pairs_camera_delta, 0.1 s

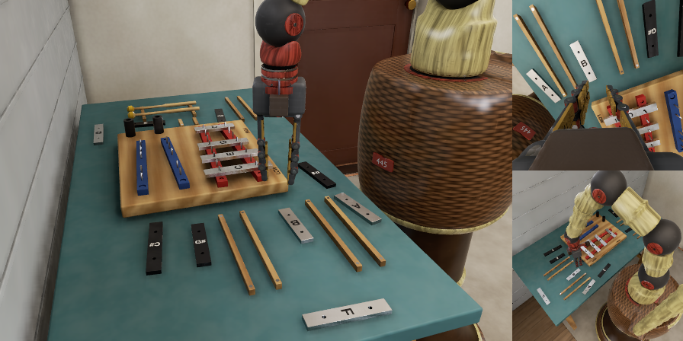R 42 -1 860, 1 88 47, -100 -2 5, 36. Base. Camera 488, -1 -89 -46

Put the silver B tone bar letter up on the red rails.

position x=+22 y=+36 z=-22 rotation rx=-0.6 ry=-13.1 rz=-7.4 | base forward=+0 left=+0 turn_left=+0.0
